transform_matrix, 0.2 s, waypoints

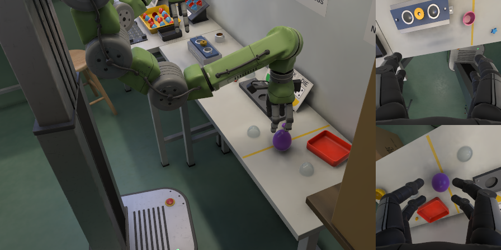R 510 -177 120, 1 0 -100, 16 99 1, 50, tips 19 -33 147, 18 33 146, -18 33 147, -18 -33 147. L 309 385 205, 0 0 -100, 1 -100 0, 126, tips 18 74 147, 18 -74 147, -18 -74 147, -18 74 147. Camera 183 -960 843, 6 75 -65, 98 -16 -10
right matrix: -0.987 0.158 0.010 0.510 0.158 0.987 0.004 -0.177 -0.009 0.006 -1.000 0.120; gripper: 0.050; thumb: 0.019 -0.033 0.147; index: 0.018 0.033 0.146; middle: -0.018 0.033 0.147; ring: -0.018 -0.033 0.147
left matrix: 1.000 0.014 -0.003 0.309 0.014 -1.000 0.000 0.385 -0.003 0.000 -1.000 0.205; gripper: 0.126; thumb: 0.018 0.074 0.147; index: 0.018 -0.074 0.147; middle: -0.018 -0.074 0.147; ring: -0.018 0.074 0.147

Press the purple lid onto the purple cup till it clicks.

right matrix: -0.987 0.159 0.002 0.489 0.159 0.987 0.003 -0.181 -0.001 0.004 -1.000 0.154
left matrix: 1.000 0.014 -0.002 0.309 0.014 -1.000 0.000 0.385 -0.002 0.000 -1.000 0.206
